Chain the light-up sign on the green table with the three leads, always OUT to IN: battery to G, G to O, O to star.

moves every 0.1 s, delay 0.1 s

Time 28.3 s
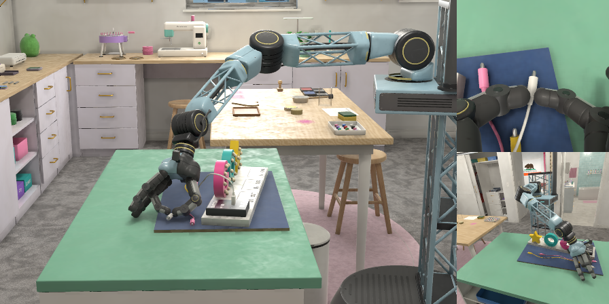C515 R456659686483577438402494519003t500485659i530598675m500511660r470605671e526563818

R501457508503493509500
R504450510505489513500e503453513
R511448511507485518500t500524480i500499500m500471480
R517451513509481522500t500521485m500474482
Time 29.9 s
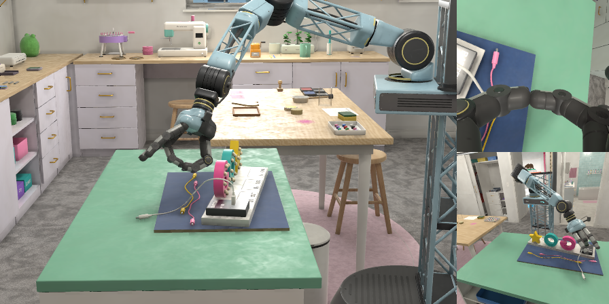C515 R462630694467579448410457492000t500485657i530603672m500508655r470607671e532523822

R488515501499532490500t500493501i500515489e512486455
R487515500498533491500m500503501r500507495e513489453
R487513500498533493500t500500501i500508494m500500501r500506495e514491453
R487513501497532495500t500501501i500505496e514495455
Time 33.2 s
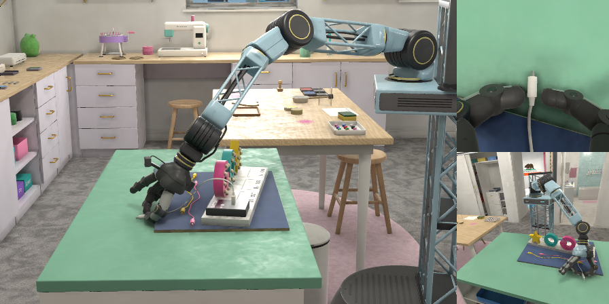C515 R438664696442581492473490596017t500478658i530624657m500519660r470625657e542544772

R500500501m500495500
Rt500504500m500495500
Rt500504500m500495500
Rt500504500m500495500
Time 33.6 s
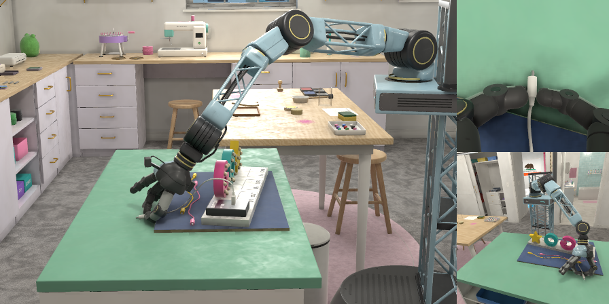C515 R438664696442581492473489596007t500483658i530624657m500513660r470625657e542544772

Rt500503498i500499501m500495497
Rt500508494i500495505m500486491r500496503
Rt500511492i500493506m500481487r500492507
Rt500508494i500493506m500485490
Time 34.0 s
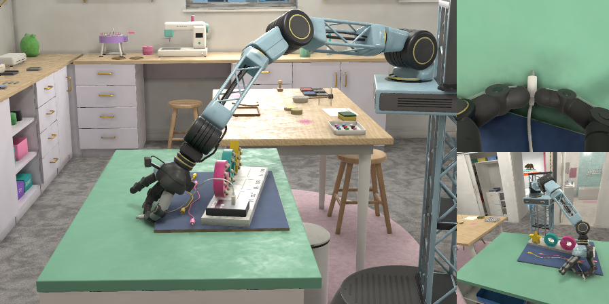C515 R438664696442581492473489596004t500484658i530624658m500512660r470624658e542544772

Rt500510494i500492506m500483490r500492506
Rt500511493i500492506m500482489r500491507
Rt500513492i500492506m500479486r500492506
Rt500515490i500492505m500476483r500492506
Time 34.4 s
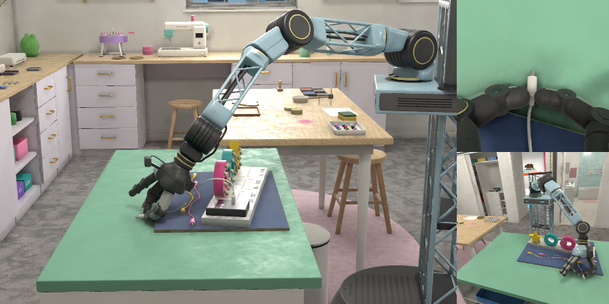C515 R438664696442581493473489596004t500484658i530613667m500512660r470617664e542544772

Rt500517489i500492505m500473481r500492506
R500500499t500520486m500469476
R500496499t500521485i500494503m500468475
R500489500499498500500t500522485m500467475
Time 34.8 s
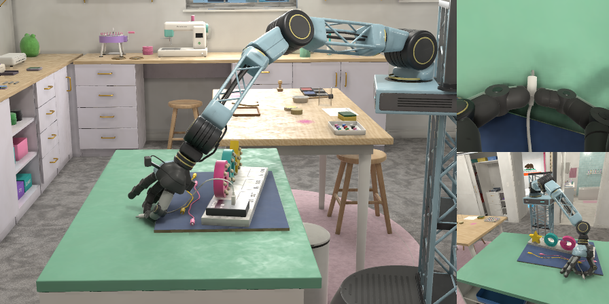C515 R438664696442581494473488596004t500484658i530604672m500512660r470614666e543543772

R500479502501496500500i500496502e502480506
R501468504503493501500t500520486i500495502m500469477r500497502
R503458504506489502500t500517488i500493503m500473481r500497502
R506452506508486502500t500514491i500491504m500478485r500495503
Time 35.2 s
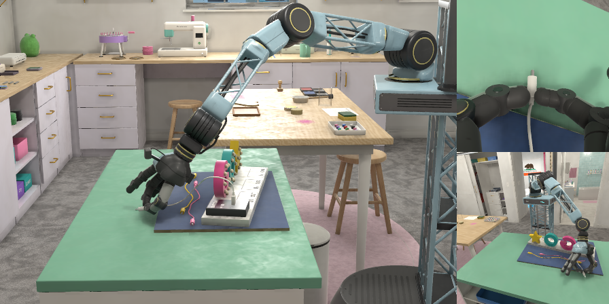C515 R438657696442581492468486594004t500485659i530599674m500512661r470608670e543537774

R511449508511481503500t500513492m500479487r500498501
R518450508514476504500t500515490i500497501m500476484
R525457507517472505500t500517489i500501499m500474481
R530465506519469506500t500519487m500471478r500499500e516453513
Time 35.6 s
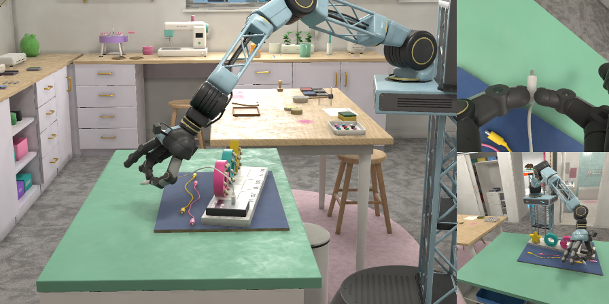C515 R443635699440579488443469576004t500484659i530591678m500512661r470605672e547513783

R537475506522466507500t500521485i500503499m500468475r500498501e520456509
R542481506524464508500t500522484m500467473r500497501e522458506
R545485506524463509500r500496502e524461504
R545486506525463510500
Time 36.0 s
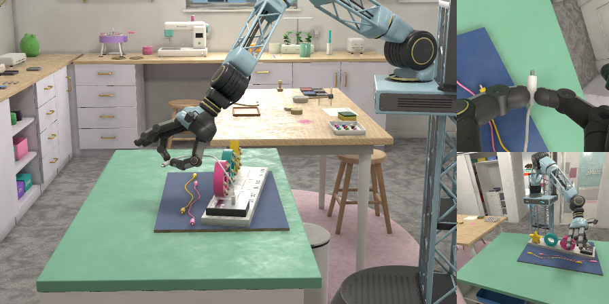C515 R458625702438577482422444529004t500485659i530594677m500512661r470602673e556496785

R546487506525463511500r500496502
R545489506525463512500
R543493507526464512500
R541498508526464512500t500523484m500466474r500498501
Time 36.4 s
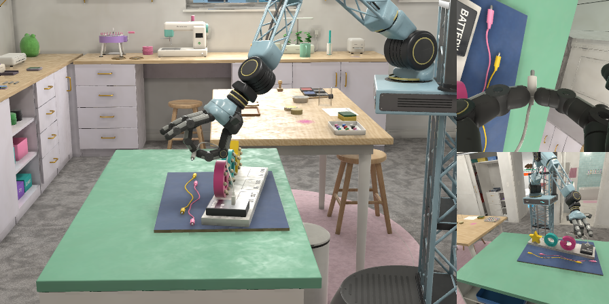C515 R476620704437573475434432468004t500485659i530594677m500512661r470598675e566483786

R538503508527465512500
R536509510527465512500
R533515511527465512500e511493493
R531519511527465512500e507497493
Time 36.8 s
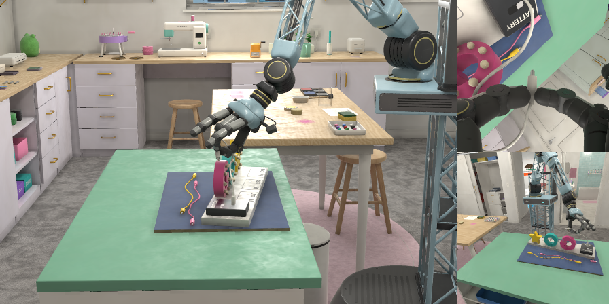C515 R490621707437572471468442425003t500485659i530594677m500512661r470597676e572478784

R529522512527466512500m500465472r500499500
R529523510525467512500
R525523509522470512500
R519523508518475511500t500523483r500499500
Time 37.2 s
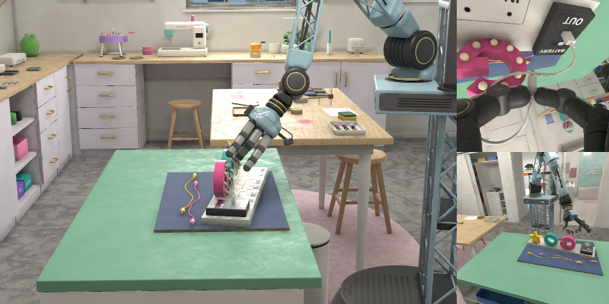C515 R503630712439572467525478406003t500485659i530594677m500512661r470596676e575478779

R511524504512482510500
R505524500507488510500
R500524498502493509500e482524491
R497520497499497507500t500520486i500498501m500469477r500498501e482524494
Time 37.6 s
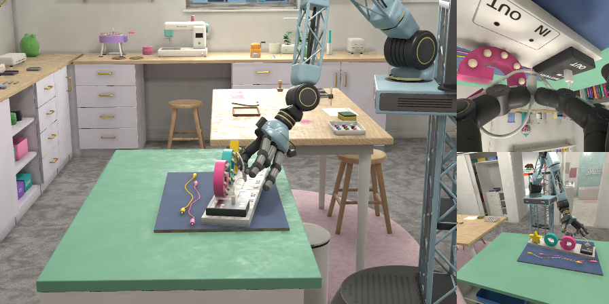C515 R507639713438570464547496412003t500485659i530594677m500512661r470595676e573483775

R494516497497500505500t500517489i500494502m500474482r500493503
R495512498498500504500t500514491m500478486
R498507499t500512492i500498501m500481488r500497501
R499502500499500501500i500502499r500502499
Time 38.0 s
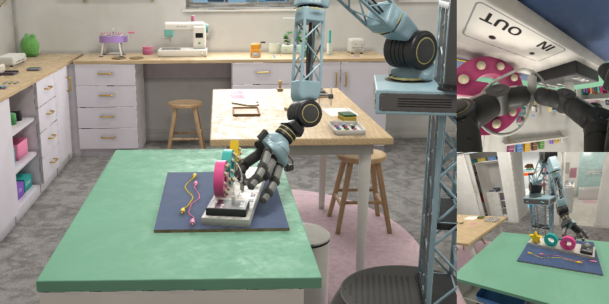C515 R505646712434564461550499413003t500485659i530590678m500512661r470590678e567492773

hold
Ri500503499r500504499
hold
R501502501
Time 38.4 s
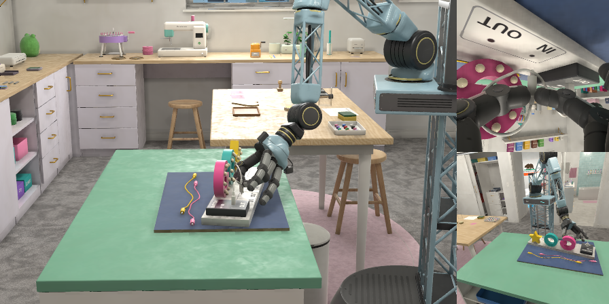C515 R505646712433563461550498413004t500485659i530592677m500512661r470593677e566493772

R501505502i500501499r500501499
R501507502500501499500
R501508502
R502506502500501499500
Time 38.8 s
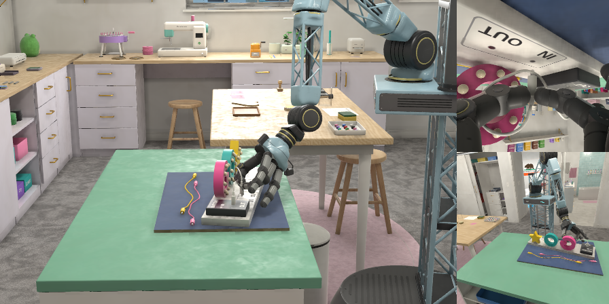C515 R505649713433564461549498413004t500485659i530594676m500512661r470594676e565495772

R501503501
hold
hold
R501498500
R503492500499500503500
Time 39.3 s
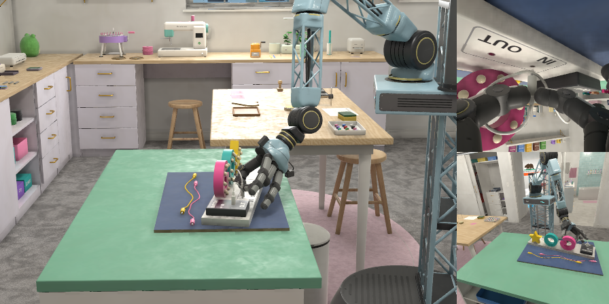C515 R506650713433564462549498413004t500485659i530594676m500512661r470594676e565495772

R507484500497500506500
R512476499494500511500
R516471499491500516500t500513492i500501500m500479487
R518471498489500521500t500515490m500476484e511509475
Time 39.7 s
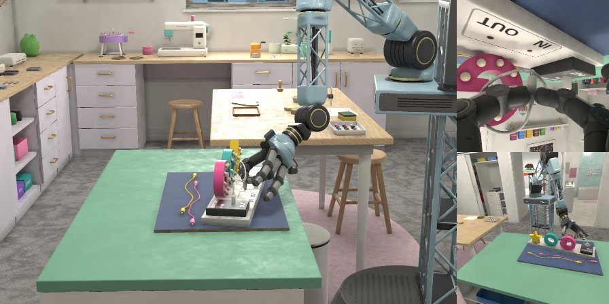C515 R509641712426552457549498413003t500485659i530594676m500512661r470594676e567493770

R518472498487501523500t500519488m500472480e518519459
R516476498488500522500t500520486m500469477e522523453
R513480498490500520500t500522484m500466474e516524461
R507489500494501513500t500523483m500465472
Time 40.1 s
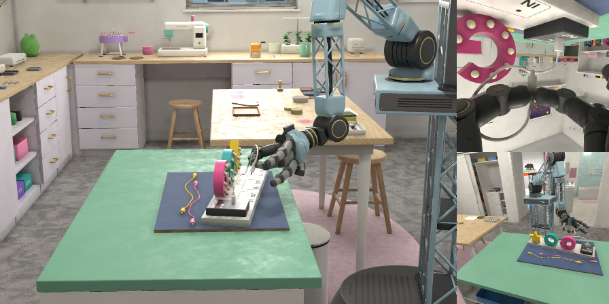C515 R515631712416525452549498413003t500485659i530595676m500512662r470594676e573497759

R503496500
hold
hold
hold
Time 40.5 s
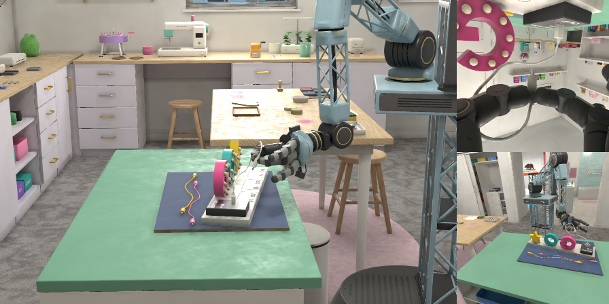C515 R516629712414517452549498413003t500485659i530595676m500512662r470594676e575502754

R498505500503500495500
R495511501506499489500
R492517501510499482500e497475524
R491522502512500478500e490474535
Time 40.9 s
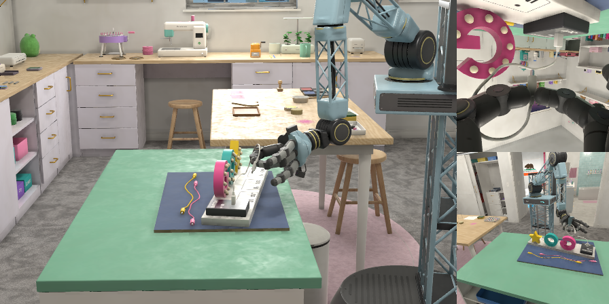C515 R514633711417531453549499413003t500485659i530595676m500512662r470594676e574497758

R489522501512500477500e495476530
R488523502511499479500
R487520501508499484500
R485518502505500489500
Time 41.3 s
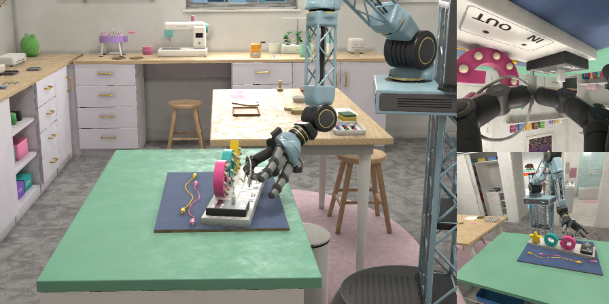C515 R511642712428556459549499413003t500485659i530595676m500512662r470594676e573492765

R486514503503500493500
R490510502
R495505501t500522484i500499500m500466473
R498503501t500519486i500496502m500470478r500497502
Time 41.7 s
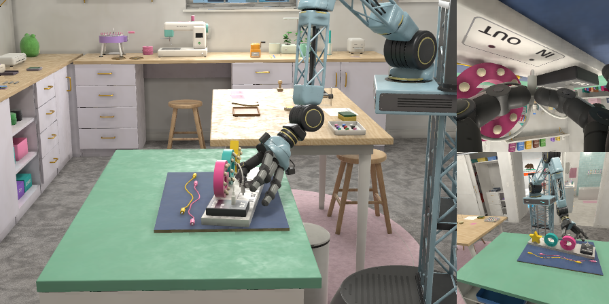C515 R506648713433563461549498413003t500485659i530595676m500512662r470594676e570493767

Rt500516489i500492503m500475483r500493503
Rt500513492i500494502m500480487
Ri500499500m500481488r500499500
R500500500i500504499r500503499
R500502500500500499500
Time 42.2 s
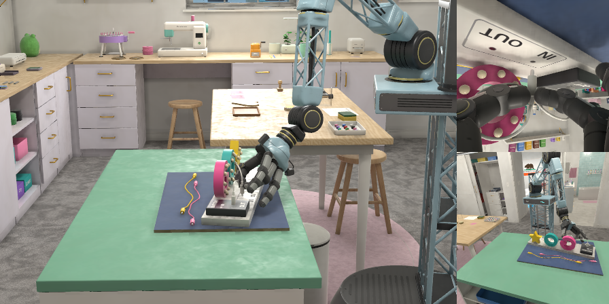C515 R506648713433563461549498413003t500485659i530588679m500512662r470588679e569493767

R500504500i500504499r500504499
R500506500500501499500
R501506500
R501505500
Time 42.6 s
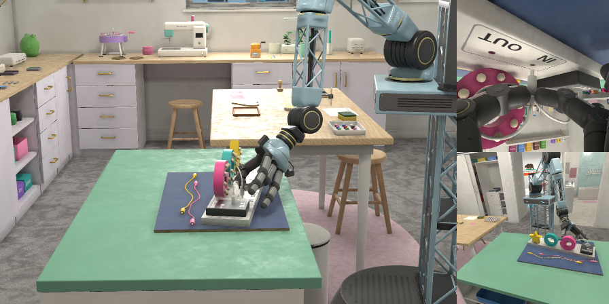C515 R506650713433564462548497412003t500485659i530594677m500512662r470594677e569495767

R500504501
R500503500
R500502500
Ri500501499m500479486r500501499
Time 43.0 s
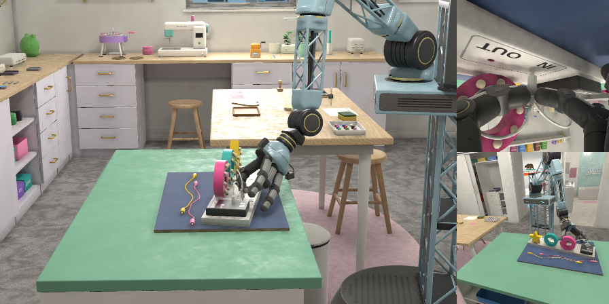C515 R506651713433564462548497412003t500485659i530594677m500512662r470594677e568496766

Rt500516490m500476484
Rt500518488m500473481
Rt500520486m500470478
Rt500522484m500466473
R501502500t500523483m500465472
R501503500
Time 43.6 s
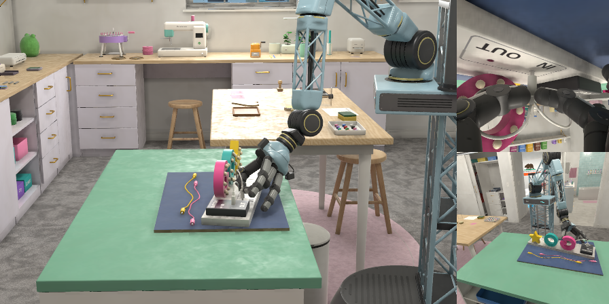C515 R506651713433564462548497412003t500485659i530595676m500512662r470595676e568496766

R501504500
R501504500
hold
hold
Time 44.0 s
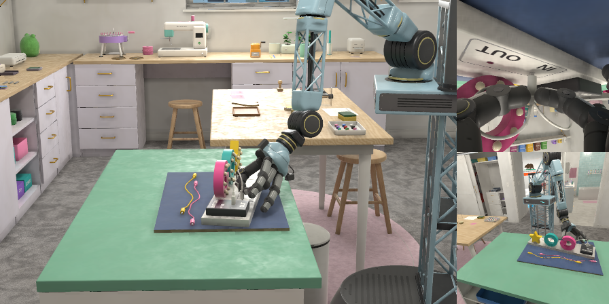C515 R506652713433564462548497412003t500485659i530595676m500512662r470595676e568497766

R501504500
R501506500
R501507500
R501507500
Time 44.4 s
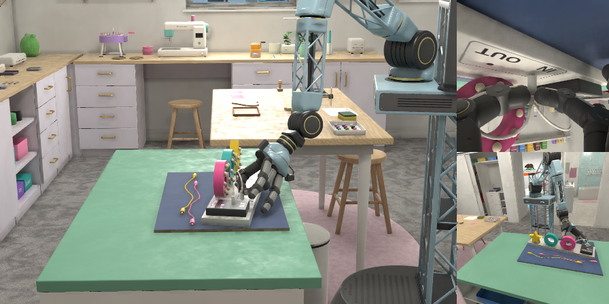C515 R506653713433564462548497412003t500485659i530595676m500512662r470595676e568497766

R501506500
hold
hold
R501501500
R501499500t500517488i500508496m500474480r500508496
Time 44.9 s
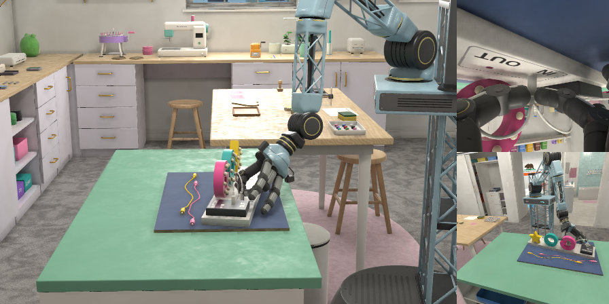C515 R506653713433563462548497412003t500485659i530595676m500512662r470595676e567498765

R500499500500500500500t500504495i500520489m500492492r500517491
R501499500t500495498i500522487m500506498r500522487
R505498503t500493499i500519487m500508499r500519487
R510496506t500493500i500513490m500509500r500514489
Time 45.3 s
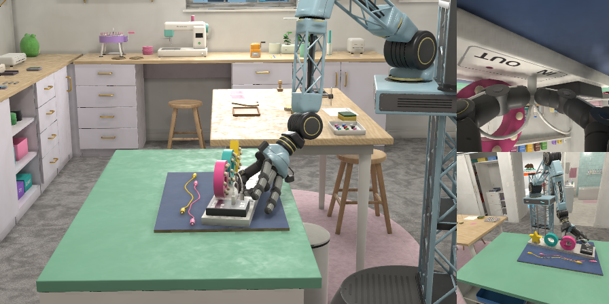C515 R506653713433564462548498412007t500483658i530614665m500513659r470614666e568497765

R513493509502501500500t500496500m500505500
R513488511504501500500t500499500m500501500
R512479513508501500500r500502498
R509471516511501499500
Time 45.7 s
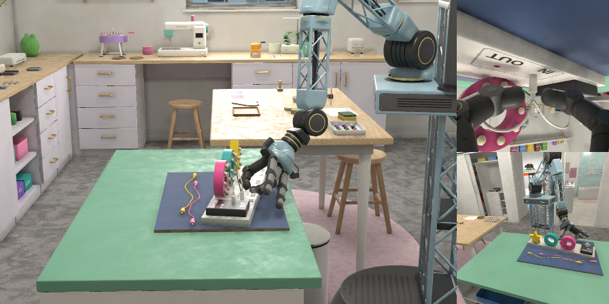C515 R510651716433564464547500412018t500478658i530625657m500520660r470624658e571494765

R505465515514502499500e543463496
R501463515516503499500e545464496
R499465513516503499500
R499469512514502498500
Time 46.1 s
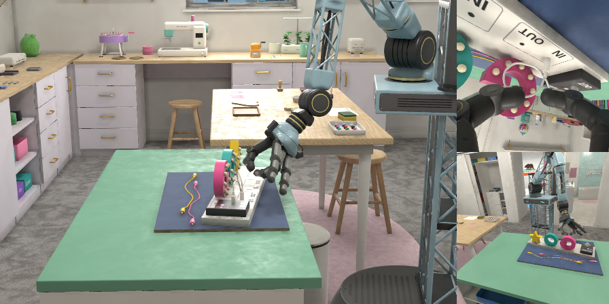C515 R512638722433570476546514412018t500478658i530625657m500519660r470625657e586480764

R500472510512502499500
R499473510511502499500
R500475509511502499500
R499478508510502499500
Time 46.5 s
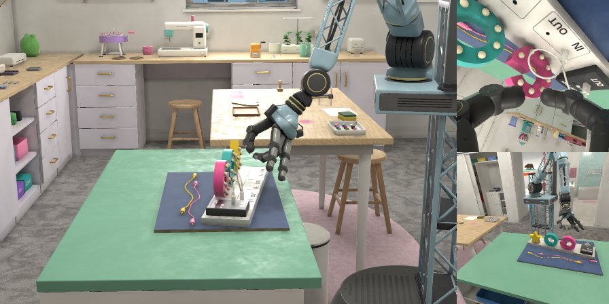C515 R512627727434574490545528415018t500478658i530625657m500519660r470625657e603472760

R500485504507501500500
R499493502503501500500
hold
hold
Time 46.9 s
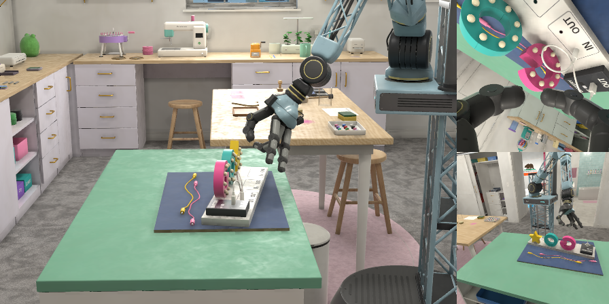C515 R512620729434575497544535417018t500478658i530625657m500519660r470625657e615471755

hold
R495496498493506497500
R489493496485511494500
R486492496482513492500
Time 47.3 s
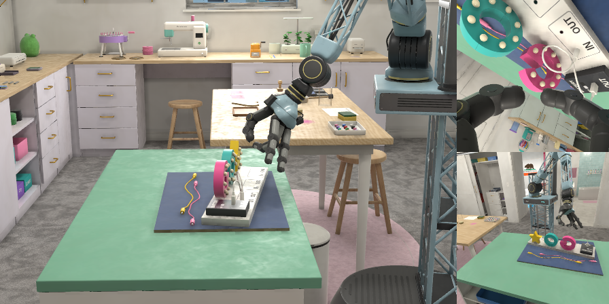C515 R512620729435576497542533415018t500478658i530625657m500519660r470625657e615471755

R488494497484512492500
R490496496486511493500
R490496495487511493500
R489497497488510494500e503505492
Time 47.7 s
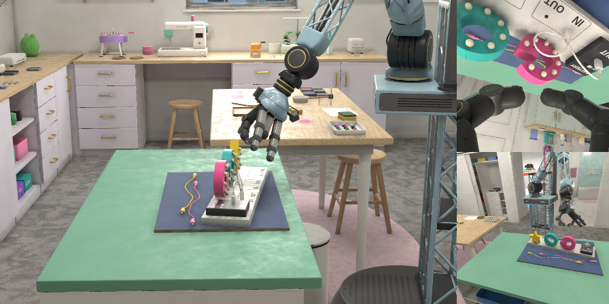C515 R507618727442581490528509404018t500478658i530625657m500519660r470625657e610469760

R491497495490508495500e516512477
R493497496493507496500e520515473
R495497498494506496500e516512478
R495497499494506496500e506508488
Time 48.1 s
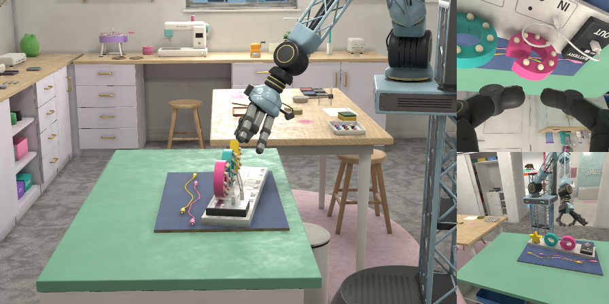C515 R503617725447583485516493402018t500478658i530625657m500519660r470625657e615472753

R494498499494506496500e500505494
R493499498494506497500e498505496
R494498498494506497500e497504498
R494498498494506496500e496503499
